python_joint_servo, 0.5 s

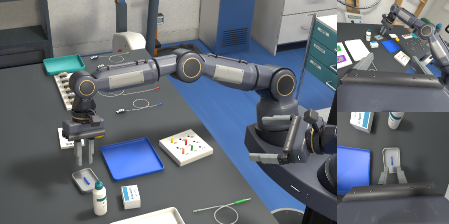R joints 7 67 -1 19 -3 83 80, 718 -271 66, 17 24 -96, 98 1 17, 22. L joints -9 -7 -9 128 66 45 85, 391 82 249, 45 -82 -34, -79 -55 27, 110. Torso joints 416. Camera 1126 746 972, -47 -68 -56, -84 54 3
right.servo_j([0.121, 1.174, -0.020, 0.337, -0.058, 1.449, 1.388])
right.gripper.move(0.022)
left.servo_j([-0.152, -0.114, -0.165, 2.237, 1.153, 0.790, 1.475])
left.gripper.move(0.110)
torso.move(0.416)

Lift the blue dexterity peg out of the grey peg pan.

right.servo_j([0.120, 1.194, -0.027, 0.449, -0.059, 1.315, 1.409])
right.gripper.move(0.014)
